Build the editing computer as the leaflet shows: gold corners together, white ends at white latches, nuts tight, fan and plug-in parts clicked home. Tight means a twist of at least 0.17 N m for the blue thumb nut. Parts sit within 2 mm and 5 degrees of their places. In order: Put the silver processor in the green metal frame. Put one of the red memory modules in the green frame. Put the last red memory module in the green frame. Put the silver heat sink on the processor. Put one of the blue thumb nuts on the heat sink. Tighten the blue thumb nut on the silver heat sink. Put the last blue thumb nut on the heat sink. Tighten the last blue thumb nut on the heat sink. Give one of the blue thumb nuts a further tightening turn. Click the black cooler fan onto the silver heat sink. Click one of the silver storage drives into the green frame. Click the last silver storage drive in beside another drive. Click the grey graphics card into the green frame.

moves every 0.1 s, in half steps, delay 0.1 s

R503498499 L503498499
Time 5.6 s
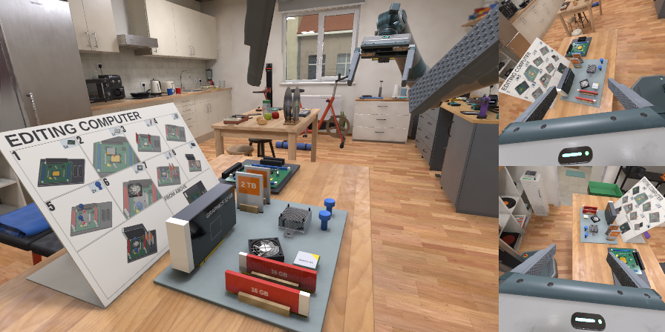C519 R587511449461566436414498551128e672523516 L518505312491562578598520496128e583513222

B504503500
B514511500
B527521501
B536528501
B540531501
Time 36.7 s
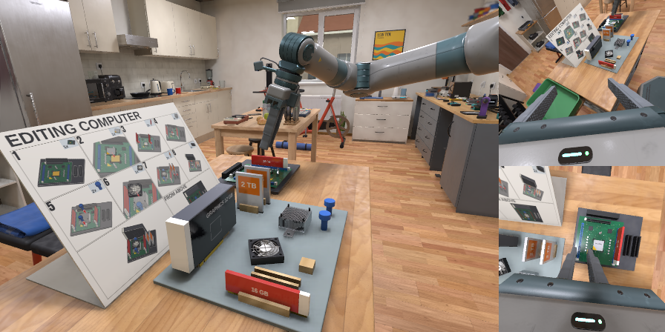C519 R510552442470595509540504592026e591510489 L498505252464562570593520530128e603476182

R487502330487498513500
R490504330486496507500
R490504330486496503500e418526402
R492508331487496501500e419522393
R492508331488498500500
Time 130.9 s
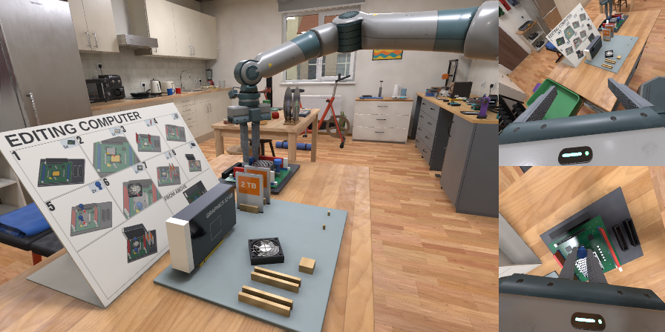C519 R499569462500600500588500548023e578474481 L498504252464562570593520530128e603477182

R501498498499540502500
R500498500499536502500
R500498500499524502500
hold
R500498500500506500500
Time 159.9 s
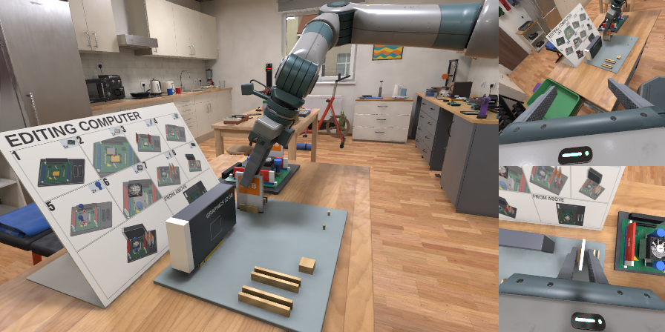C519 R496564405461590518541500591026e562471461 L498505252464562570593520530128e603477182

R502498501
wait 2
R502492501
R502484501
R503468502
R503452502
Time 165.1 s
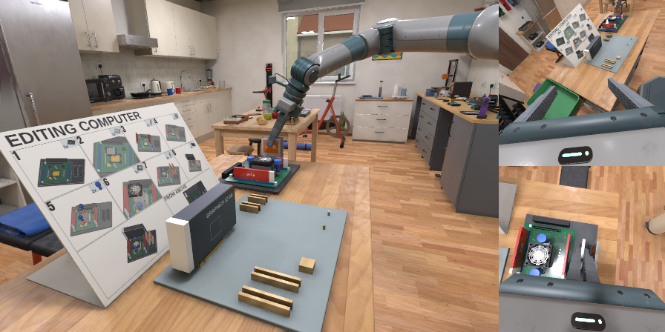C519 R516562485460590518540499591006e617476505 L498505251464561570593520530128e603478182

R503504499
R503498499
R501494498498500499500e497490498
hold
hold
hold
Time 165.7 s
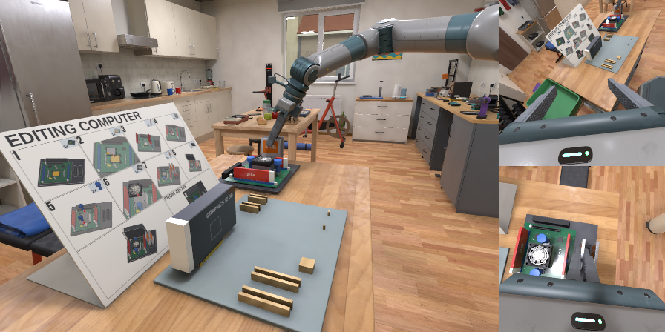C519 R516562485460590518540500591006e617475505 L498505252464562570593520530128e603478182

hold
R503498499500500500500
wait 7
R503498499500500500511
R503496499
R501494498
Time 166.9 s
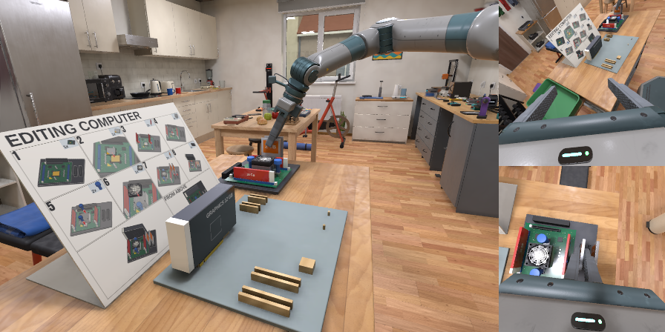C519 R516562485460590518540500591017e617475505 L498504252464562570593520530128e603478182

R501494498
hold
R503494499
R503488499498500499500
R503474499
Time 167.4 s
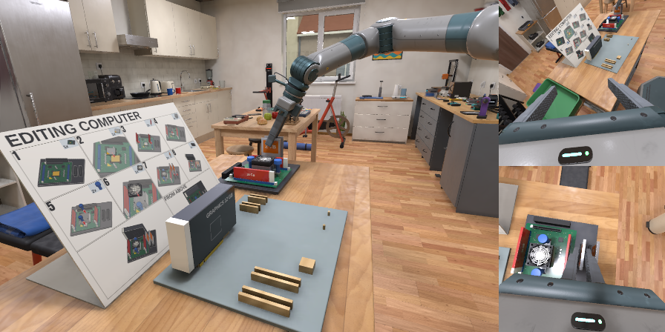C519 R515561485460590518540500591017e617475505 L498505252464562570593520530128e603478182

R502458501
R500438496
R498420489501498498500
R492412471504492498500e488458490
R484414447506486494500
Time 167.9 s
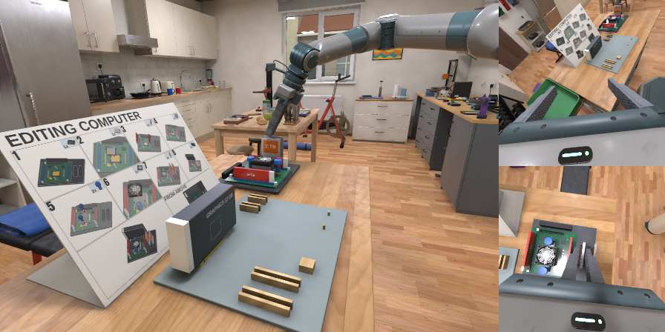C519 R515550484461590517540500592017e618472505 L498504252464562570593520530128e603478182

R473424416509476494500
R462438388511466490500
R455454367513456491500e406452447
R448468351514450493500
R445478344513444494500
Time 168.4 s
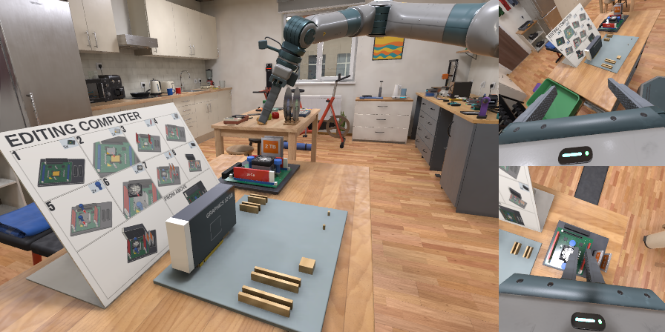C519 R508537464462591515519492598017e607463499 L498505252464562570593520530128e603478182

R444486339514442497500
R444490339512440500500e401478425
R444496339512438500500e402480419
R444498339512438500500e404484413
R444500339513438499500e403494407
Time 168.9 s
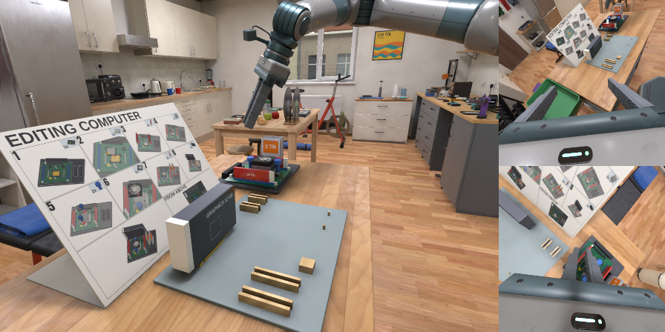C519 R496535430459591508478481596017e587456484 L498505252464562570593520530128e603478182

R447504338512440496500e402498397
R449508339514440490500e402502385
R452512341515440484500e400508370
R454514342513440475500e401518354
R457520349514442466500
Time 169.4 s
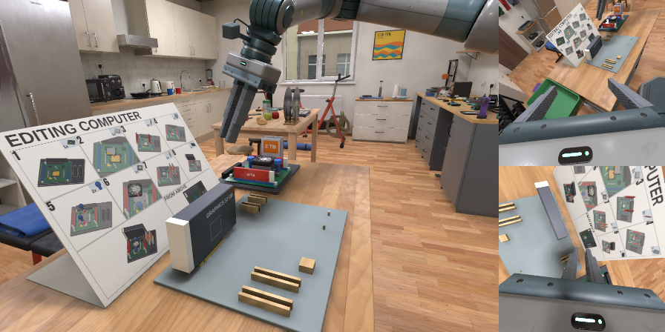C519 R485536397464593500438476575017e567455462 L498505252464562570593520530128e603477182

R461524357511448460500
R468532368510454459500
R476536385506460461500
R483538408503468469500
R489534436502478478500
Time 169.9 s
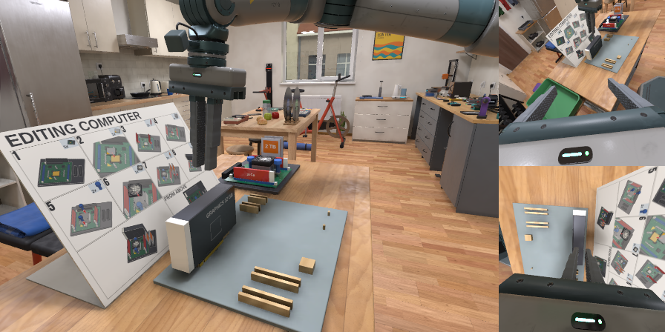C519 R477542371489599500414491549017e549464427 L498505251464562570593520530128e603478182

R496528462501488487500
R499518483
R500508496
hold
hold
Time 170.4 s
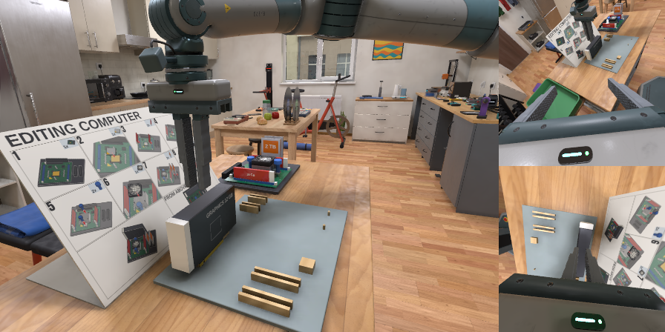C519 R476548362501600500409500540017e545472411 L498505252464562570593520530128e603478182

hold
hold
hold
R504498505
hold
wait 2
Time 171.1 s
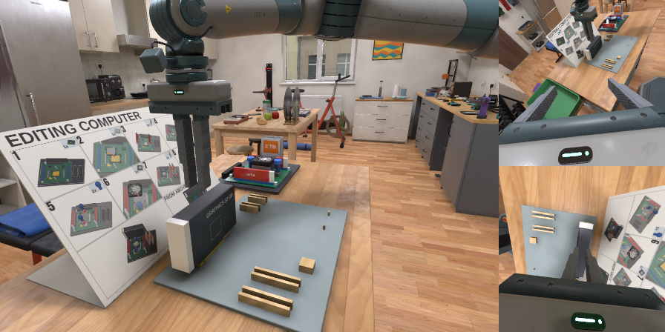C519 R476548362500600500409500540017e545472411 L498505252464562570593520530128e603478182

hold
R503502502500500500540
R502508504500500500540
R502520504499500502539
R502530504
R502544504
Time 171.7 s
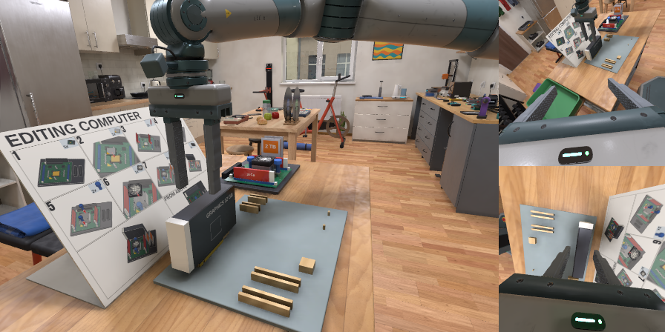C519 R476550362500600500409500541058e545473412 L498505251464562570593520530128e603478182

R502552504
R503558502
R503558502
R503550502
R503540502
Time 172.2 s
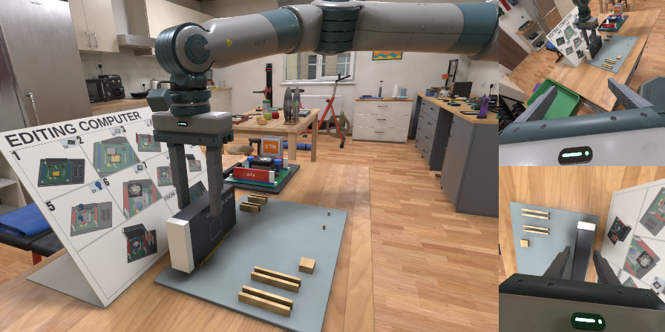C519 R475561363500600500409500541058e545479412 L498505252464562570593520530128e603478182

R503526502
R503516502
hold
hold
hold
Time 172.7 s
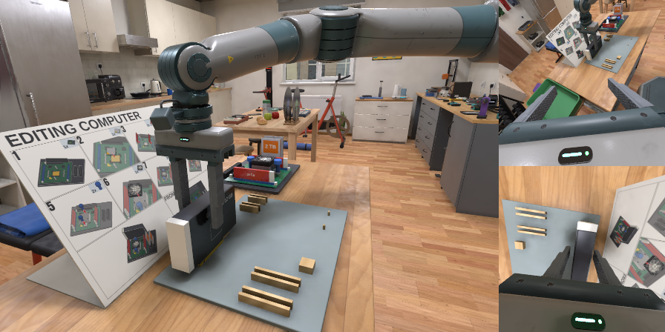C519 R475566363500600500409500540058e544482412 L498505252464562570593520530128e603478182

hold
R503498502500500500460
R503498502500500500460
R503498502500500500460
R503498502500500500490
R503494502500500500490
R503488502500500500490
R503472502
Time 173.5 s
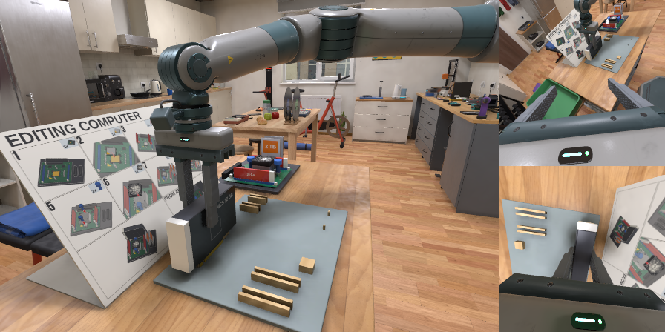C519 R475566363500600500409500541037e544482412 L498505252464562570593520530128e603478182

R503452502
R504430509499500502500
R505410522497500508500
R503396544496500517500
R501392572497500527500
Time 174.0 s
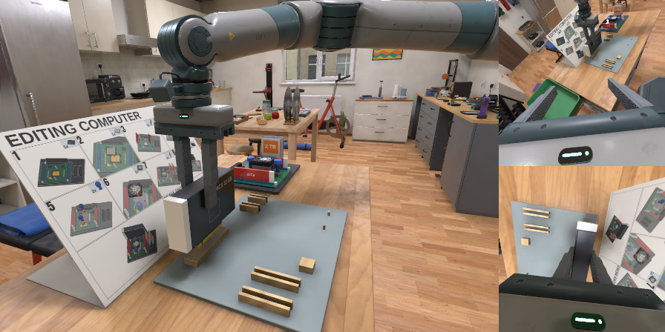C519 R475555365497600499409498541037e545477415 L498505251464562570593520530128e603478182

R502396601498500537500e545412633
R503402625499500547500
R505412645500500548500
R508420655502500542500
R510432663506502532500
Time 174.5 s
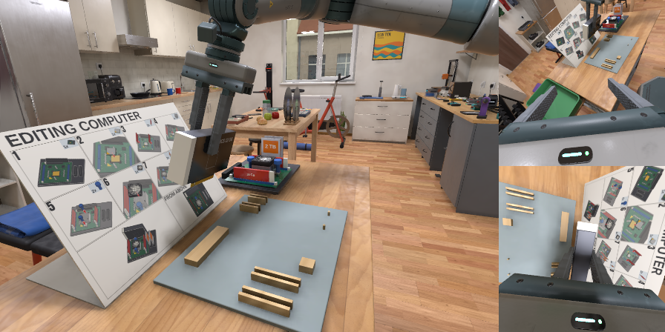C519 R475536387468595498413472541037e556459444 L498504252464562570593520530128e603478182

R512442667508502521500
R514454671511504509500e573484594
R520464674511502498500e563488576
R524480674510502485500e551496558
R527494674506502473500
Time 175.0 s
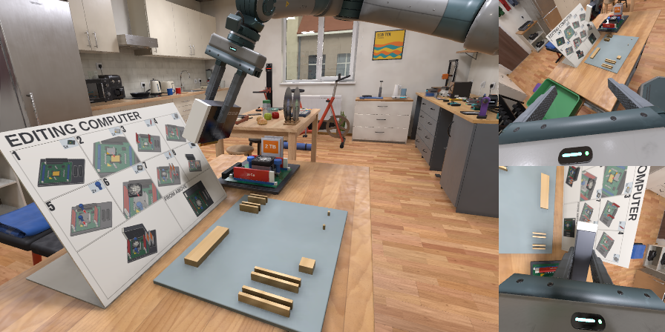C519 R476526418458591503417460540037e572454468 L498505252464562570593520530128e603478182

R528518668502502463500
R529540659497502453500
R529568640495500452500
R526592616492500457500
R523610586493500467500
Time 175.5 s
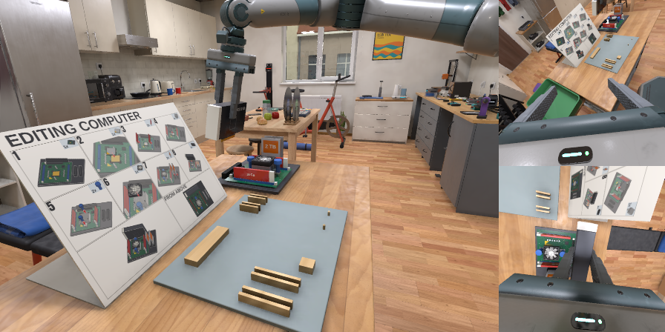C519 R482533455487599503409487540037e575460474 L498505252464562570593520530128e603478182

R517616558495500478500
R512604536499500487500
R507584519
R505556508
R505530503
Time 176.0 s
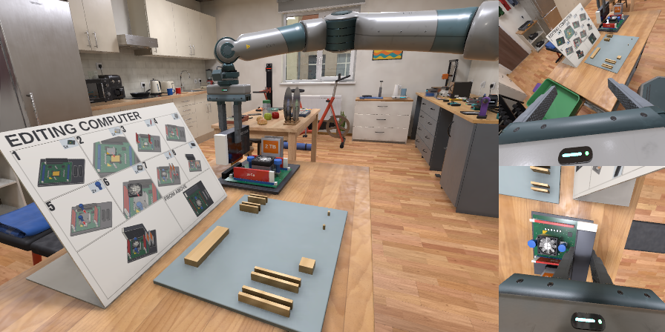C519 R484555465500600500409500540037e569474471 L497505252464562570593520530128e603478182

R503510502500500500500
hold
hold
hold
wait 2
R504496500
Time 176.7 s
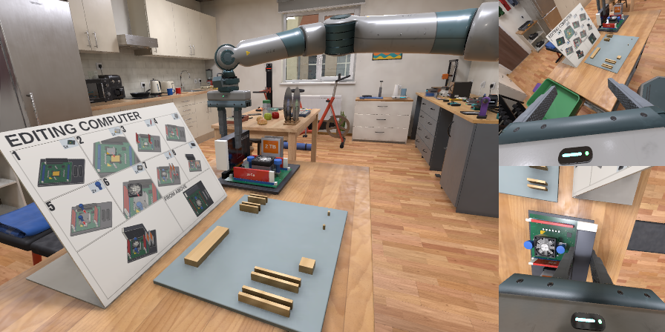C519 R484558465500600500408500540037e568477471 L498505252464562570593520530128e603478182

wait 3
R502500504
R504506505
R504516505
R504522505499500502500
R504526505
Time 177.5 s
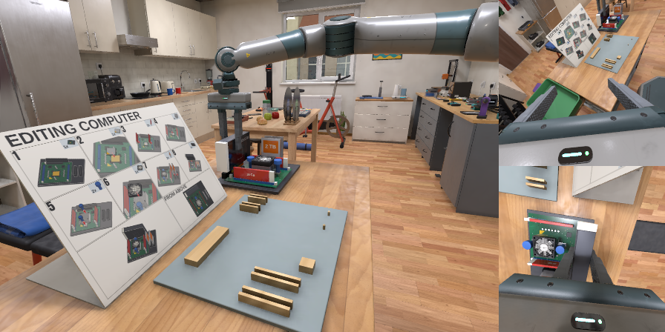C519 R484560466500600500409500540037e568478471 L498505252464562570593520530128e603478182

R505526503
R503524502
R503524502
R503526502
R503522502
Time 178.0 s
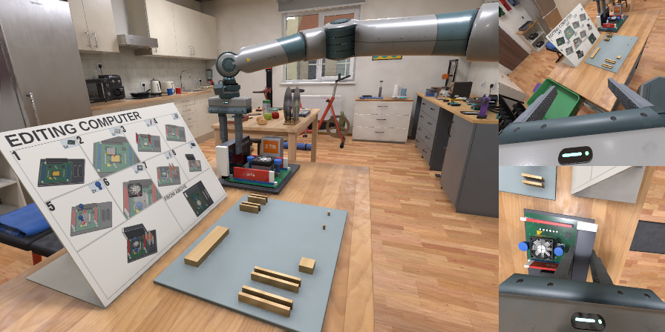C519 R484563466500600500409500540037e568480471 L498504251464561570593520530128e603478182

R503514502
R503504502500500500500
R503498502e499492497
R503494502
hold
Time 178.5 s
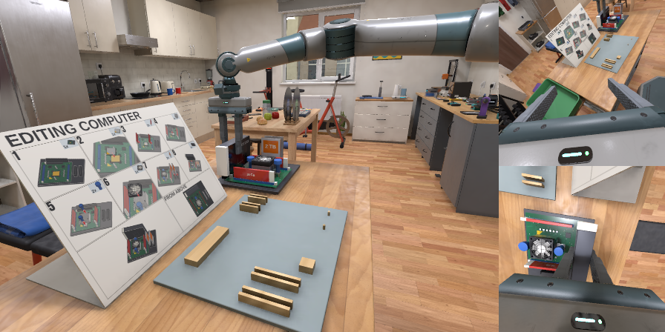C519 R484563466500600500409500540037e568480471 L498505252464562570593520530128e603478182

hold
hold
hold
R503496502500500500540
R503496502500500500540
R503496502500500500540
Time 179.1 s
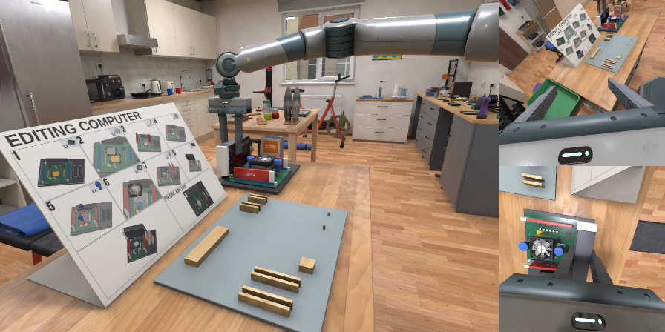C519 R484563466500600500409500540042e568479471 L498505252464562570593520530128e603478182

R504498500500500500537
hold
hold
hold
R503494502
R503484502
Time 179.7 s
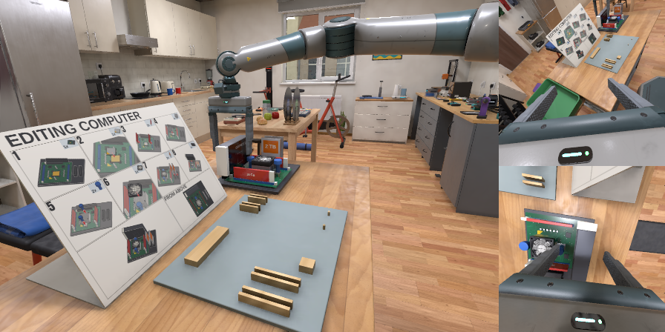C519 R484562466500600500409500541110e568478471 L498505252464562570593520530128e603478182

R503468502
R502452501
R504430500
R507414500501500503500
R513398499504500509500
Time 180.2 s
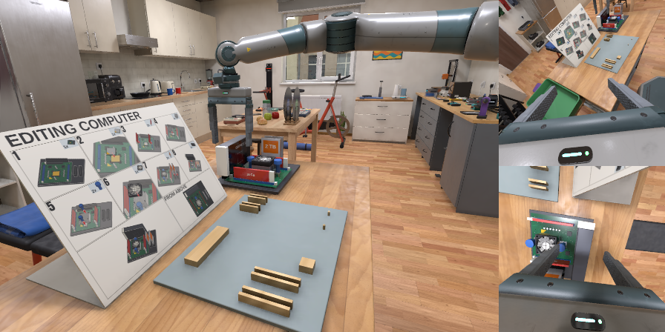C519 R484556466500600500409500541110e569475472 L498505252464562570593520530128e603478182

R522392495507500519500
R537396490511500528500
R553404484513500535500
R570424476516500539500e609442574
R586444469515500540500e613458572
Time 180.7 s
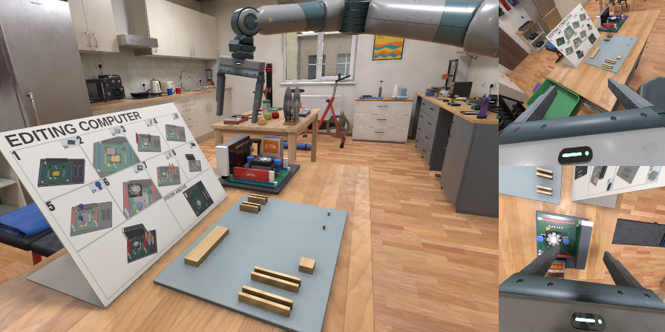C519 R490533464483598507410481540110e582462482 L498504252464562570593520530128e603478182

R595466463514500537500e608474564
R595484463510498533500e593494555
R583498467507498523500e570502540
R560508477505498515500
R539512487502500508500
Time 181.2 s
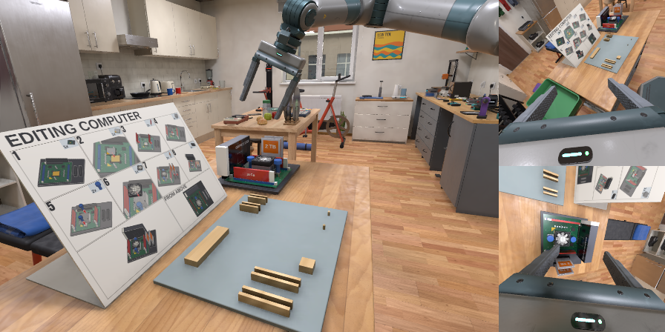C519 R508527457459590516418456537110e603456495 L498504252464562570593520530128e603478182

R520508494
hold
hold
hold
hold
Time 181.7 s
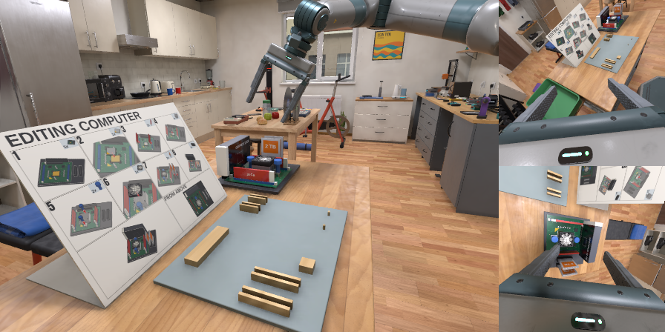C519 R511529456457589516419454536110e607457497 L498505252464562570593520530128e603478182

hold
hold
hold
hold
hold
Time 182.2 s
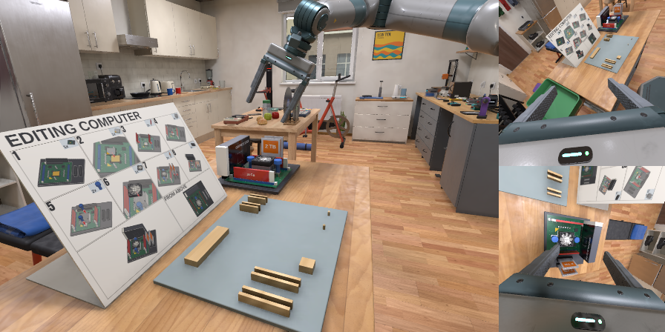C519 R511529456457589516419454537110e607457497 L498505252464562570593520530128e603478182

done
